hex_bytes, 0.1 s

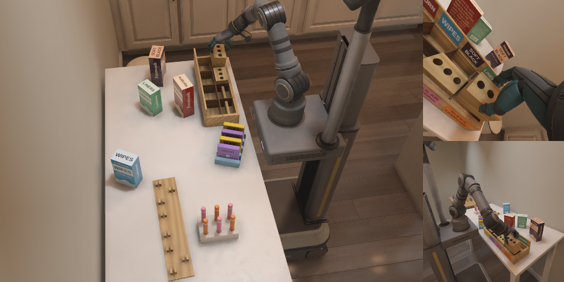R 41 1245 1591, -13 99 7, -98 -12 -15, 49, tips 12 9 105, 18 70 105, 3 70 105. Base. Camera 1373, 0 76 65, 100 -1 0

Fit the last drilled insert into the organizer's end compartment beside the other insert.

80A7EF81380080080094A800800800800800800800800800800800800
